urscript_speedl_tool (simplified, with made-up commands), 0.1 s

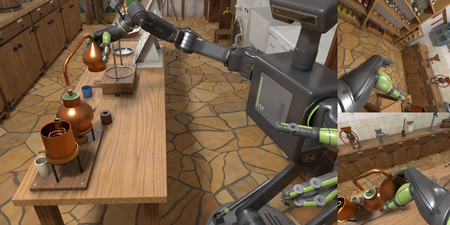R -279 369 956, -37 75 -55, -82 1 57, 85, tips 15 -4 125, 22 95 125, 3 97 125, -13 93 122, -27 91 108. L 188 303 325, -96 20 21, 10 -42 90, 96, tips 15 12 123, 21 -106 124, 4 -106 125, -13 -107 122, -28 -104 102. Base. Camera 699, 0 55 84, 100 1 0

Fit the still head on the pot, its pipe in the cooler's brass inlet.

right: speedl(in_tool([0.141, 0.012, 0.119, 0.45, -0.02, -0.48]), a=5)
right: rq_move(68)
right: set_thumb([0.000, 0.000, 0.000])
right: set_index([0.000, 0.000, 0.000])
right: set_middle([0.000, 0.000, 0.000])
right: set_ring([0.000, 0.000, 0.000])
right: set_little([0.000, 0.000, 0.000])
left: speedl(in_tool([0.000, 0.000, 0.000, 0.00, 0.00, 0.00]), a=5)
left: rq_move(0)
left: set_thumb([0.000, 0.000, 0.000])
left: set_index([0.000, 0.000, 0.000])
left: set_middle([0.000, 0.000, 0.000])
left: set_ring([0.000, 0.000, 0.000])
left: set_little([0.000, 0.000, 0.000])
set_base([0.000, 0.000, 0.00])
